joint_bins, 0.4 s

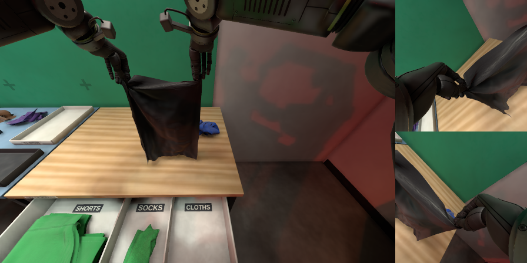R joints 135 7 -106 71 106 -72 51, 555 49 552, 1 0 -100, 98 19 1, 0, tips 10 36 104, 18 38 104, 2 43 107, -10 38 103, -24 40 92. L joints 146 52 -119 95 100 -75 39, 531 270 540, 0 0 -100, -100 0 0, 0, tips 16 -42 103, 19 -49 107, 4 -32 101, -10 -38 102, -23 -40 92. Torso joints 634. Base. Head 5 40. Camera 139 9 684, 76 6 -64, 9 -100 0

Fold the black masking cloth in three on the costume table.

149 143 125 173 135 132 154 0 128 128 128 128 128 128 128 128 128 128 128 128 128 128 128 147 148 130 166 128 114 147 0 128 128 128 128 128 128 128 128 128 128 128 128 128 128 128 128 128 128 128 128 128
